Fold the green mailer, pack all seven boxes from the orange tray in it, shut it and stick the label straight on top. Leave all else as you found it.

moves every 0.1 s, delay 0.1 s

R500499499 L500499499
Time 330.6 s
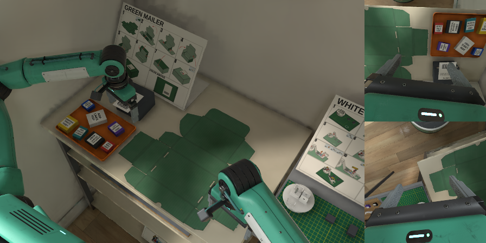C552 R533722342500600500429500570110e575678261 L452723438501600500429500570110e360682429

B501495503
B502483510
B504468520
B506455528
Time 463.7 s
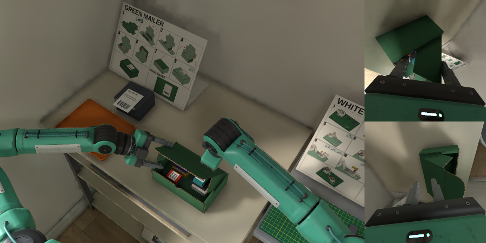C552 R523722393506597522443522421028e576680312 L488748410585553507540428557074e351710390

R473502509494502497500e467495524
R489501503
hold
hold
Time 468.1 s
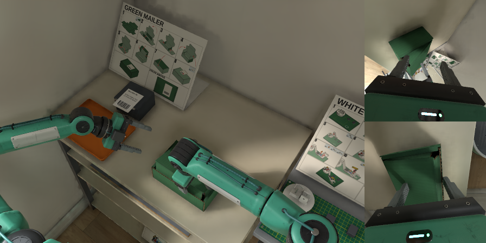C552 R511755390511598515442518421082e573694319 L470739419584554506541429557074e339707379

R497505494487500510500
R498507496486500511500
R498508497487500510500
R499505498491500506500
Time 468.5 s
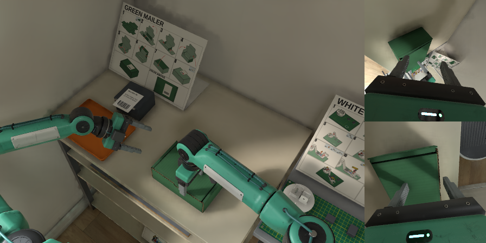C552 R510757388497600497441496419082e572700320 L471739419584554506541429557074e339707379

R499504498
hold
hold
R500489498500500502500e501495499
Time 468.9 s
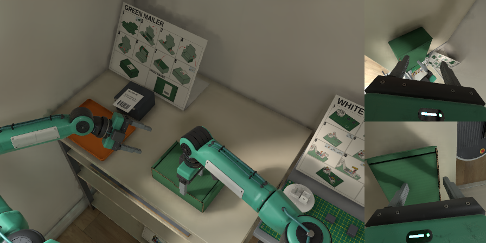C552 R510757388496600495441493420082e571700320 L470739419584554506541429557074e339707379

R502474499501500504500e504489496
R507467502506500505500e511488490
R510471504509500506500e516493486
R512475505511500507500e518498485
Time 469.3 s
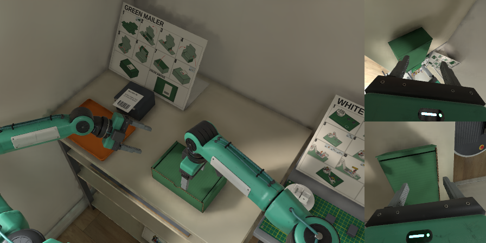C552 R512746390490599502441496419082e576696316 L470739419584554506541429557074e338708379

R511478505511500507500e518499484
R507486502507500505500
hold
hold
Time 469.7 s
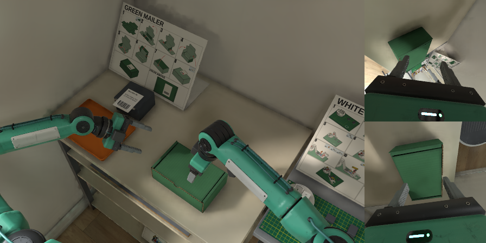C552 R515740391483598512441500419082e581695312 L471739419584554506541429557074e338707379

hold
hold
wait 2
R500500498
hold
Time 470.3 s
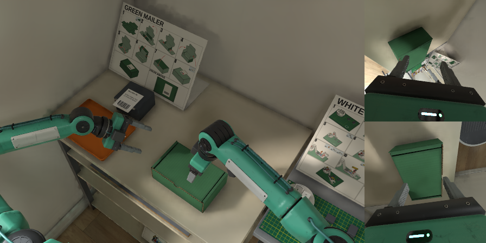C552 R515740391483598512441500419082e581695312 L470739419584554506541429557074e339707379

hold
hold
R501499499 L501499499
R504499500500501500500 L504499500 B498500502
R507499501 L507499502500501500500 B496499504
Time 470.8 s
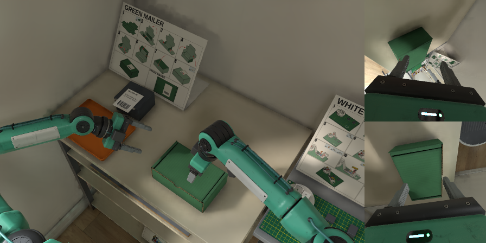C552 R515741392483598512441500419082e581695312 L471739419584554506541429557074e339707379

R508499501500501500500 L509499503 B494499506
R511499501501502500500 L513499504500502500500 B492499508
R514499503 L516499506 B490499509
R516499504500502500500 L518499507500502500500 B488499511
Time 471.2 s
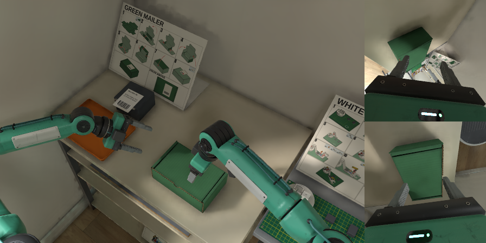C552 R515741391483598512441500419082e580696310 L471739419584554506541429558074e339708378

R518499504500503500500 L521499507501503500500 B487499513
R519499504500503500500 L522499509501503500500e522499520 B486498514
R521499505500503500500 L524498510500502500500e524498520 B485498514
R523499506500503500500 L526498510500503500500e525499520 B484498515
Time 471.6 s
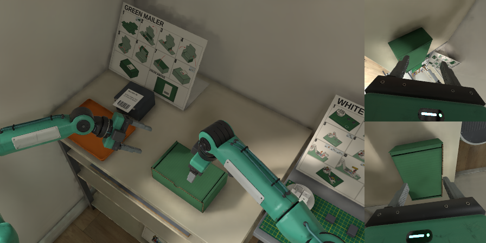C552 R515741391483598512441500419082e577697308 L471739419584554506541429557074e340708376

R522499506500503500500 L526499509500503500500 B484498516
R521499506501503499500 L525499510500503500500 B484498516
R522500505501503500500 L525499510501503500500 B484499516
R522499505500503500500 L524499509501503500500 B485499515
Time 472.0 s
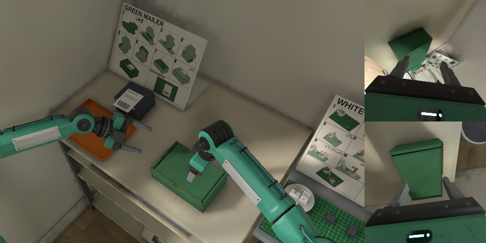C552 R515741392483598512441500419082e574697306 L471739419584554506542429557074e341708373

R520499505500503500500 L523499509500502500500 B486498514
R519499505500503500500 L522499509500502500500 B486498513
R518500504500503500500 L520499507500502500500 B487498512
R515499503 L517499506500502500500e519500511 B489499511
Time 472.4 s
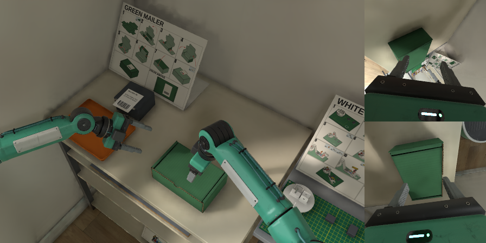C552 R515741392483598512441499419082e570698305 L471739419584554506542429557074e343710370

R512498503501501500500 L514499505 B491499509
R511499502500502500500 L512499504501501500500 B493499507
R508499501 L509499503501501500500 B495499505
R505499500 L505498501 B497500503
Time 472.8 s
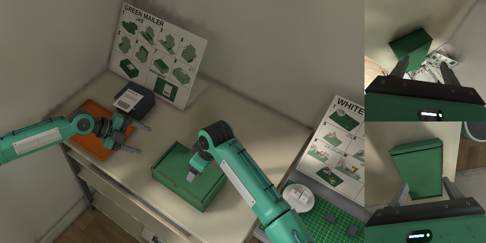C552 R515741392483598512441499419082e569698304 L470739419584554506541429557074e344709367

hold
L500499499
hold
hold
hold
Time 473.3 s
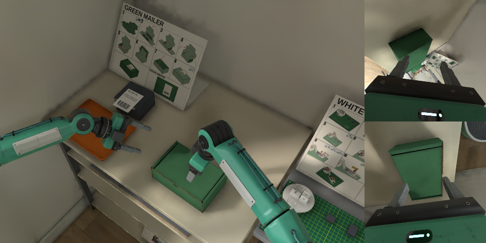C552 R515741392483598512441500419082e568698304 L470739419584554506541429557074e344709367

hold
R501499501500500500460 L498499501501498501460
R505501512500502500460 L484501516507489503460
R509503522501503500460 L468502531513479505461
R506502517501503500460 L461502536516475506500e481478488
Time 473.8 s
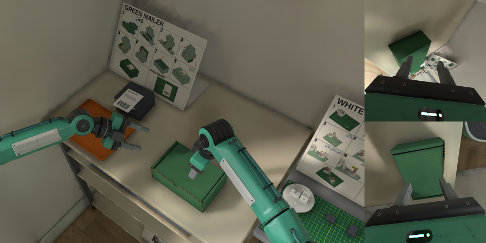C552 R516741395483598512440499420044e565698306 L466739424581556519537427557036e340706364

R502500505501501500476 L464501534515476506500e487479491
L466501532515477506500
L466502533515476506500
L464503536515475506500
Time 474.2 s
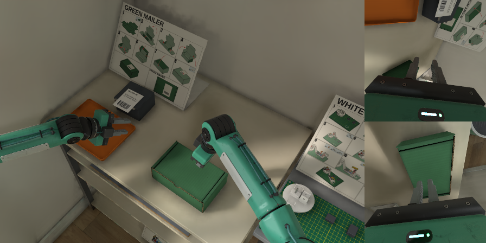C552 R517742398483598513439500421012e565699307 L450741439563554557525417551030e335702361

L460503539516474506500
L465502533515477505500
L481500518509486503500
hold
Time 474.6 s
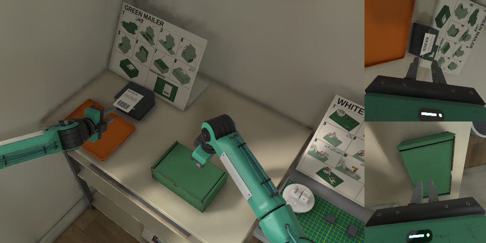C552 R517742399483598513439500421012e565699307 L435742453536543583516410540030e335708361

hold
hold
hold
hold
R500499500
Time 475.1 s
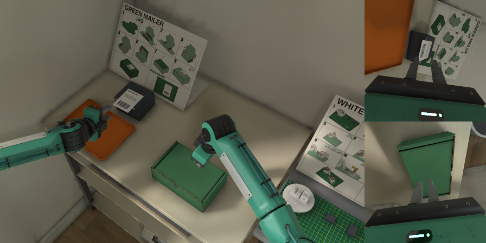C552 R517742399483598513439500421012e565699307 L434742454533543584516409539030e335708362

L500498499
R500498499
hold
hold
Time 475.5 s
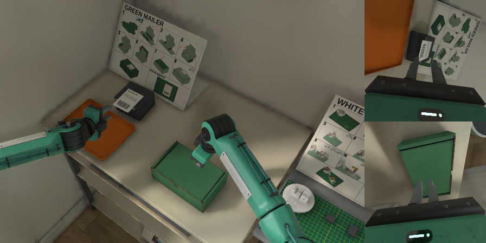C552 R517741399483598513439500421012e564699307 L434742454533543584516410540030e335708362

L503506505506500498500
L506514511511501496500
R500500499 L508519514512501495500
L508517514512501495500
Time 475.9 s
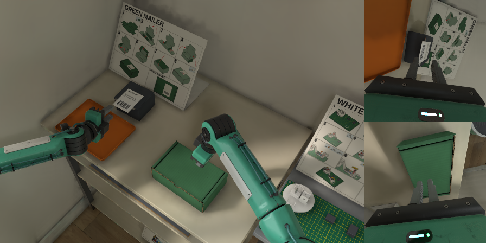C552 R517741399483598513439500421012e564699307 L436747458536531588512405528030e337714363

L510514515510501495500
L511511516508501496500
L513508518505501498500e521512510
L514506518
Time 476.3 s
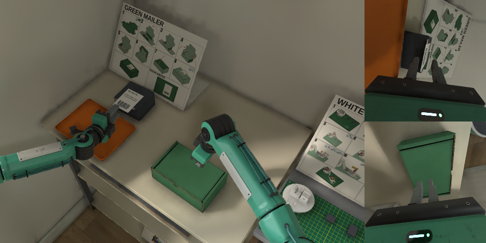C552 R517741399483598513439500421012e564699307 L441753466538519591507402517030e344722366

L509501511501500500500
hold
hold
hold
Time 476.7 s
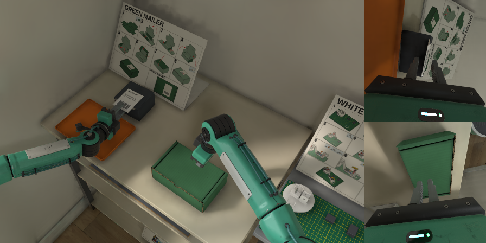C552 R517742399483598513439500421012e564698307 L443754469538518591507402516030e347723367

hold
hold
L501498499501500500470
hold
L500499499500500500500
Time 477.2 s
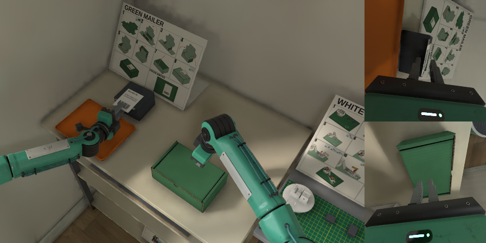C552 R517742399483598513439500421012e564698307 L443754469538517591507401516002e347723367

hold
L500501499
hold
L498498497501500499500
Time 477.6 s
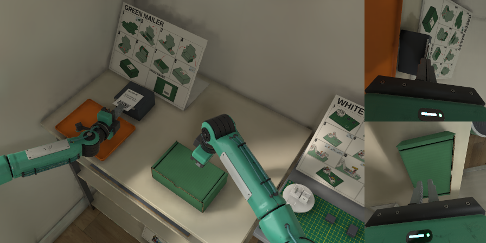C552 R517741399483598513439500421012e564698307 L443753469538517591507401515000e347723367

L496492492504500497500
L501483483505500497500
L513474470503501498500
L526469465
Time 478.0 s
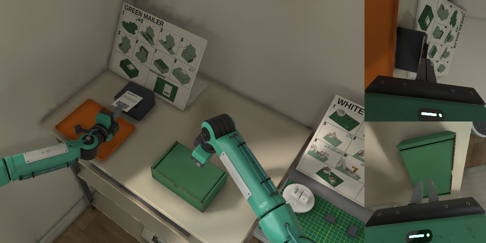C552 R517741399483598513439500421012e564698307 L444747463539510591504401510000e344724366

L531470465501501500500
L532474465501502500500e510491507
L531478463e513493508
L532484461501501499500e518498509
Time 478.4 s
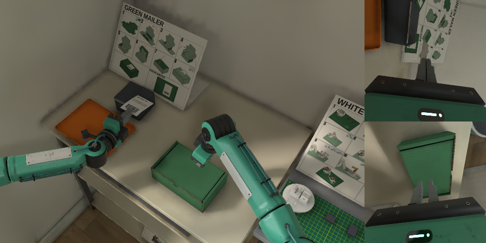C552 R517742399483598513439500421012e564699307 L457737448541510591504400509000e347720368

L534492459501502500500
L535499459501502500500
L535500459
L535500458501502499500e531507510
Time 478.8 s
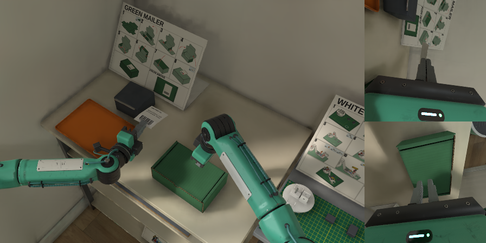C552 R517742399483598513439500421012e564699307 L472735431543509590504400508000e356723372

L535499458
L535499458501502500500
L535500459
L534502459500501500500e539511506
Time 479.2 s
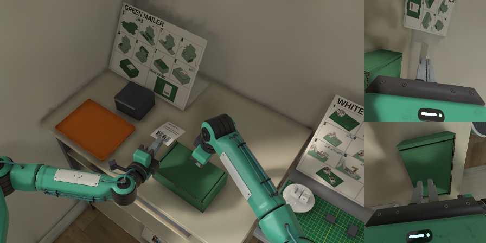C552 R517741399483598513439500421012e564699307 L487736414545508589504400507000e370726376

L534506459500502499500e540511504
L532513461e540516501
L530523464e540521498
L522522473501500500500e531518497
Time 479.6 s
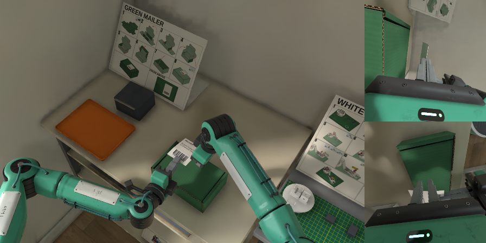C552 R517742399483598513439500421012e564698307 L501742398547508588503400507000e387732377

L510510486
hold
hold
L500499499
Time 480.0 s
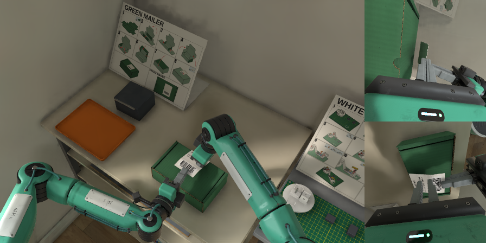C552 R517741399483598513439500421012e564698307 L504745395546507588503400506000e390735376

R493503504 L499503498
R480510512 L495509495
R476516514 L493513495499500501500
R486520508 L495513497497500501500
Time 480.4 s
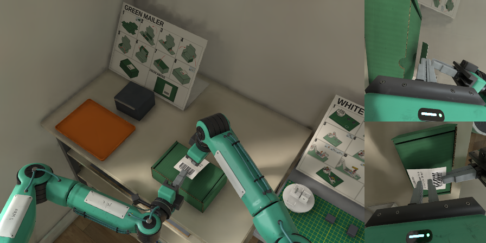C552 R511746403483598513439500421012e558701311 L502748394547507588504400507000e389737375

R498521501500501500500e496508503 L498510497494500503500
R502521498e500509500 L499505496491500505500
R501517498 L499500496492500505500
R499513499
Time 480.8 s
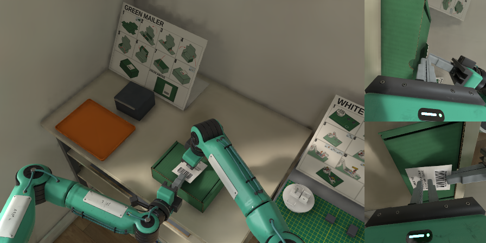C552 R510754403483598513438500421012e558704312 L502751393546519587509402517000e389736376

R500511499 L499500499498500501500
R500511499
R500511499
hold
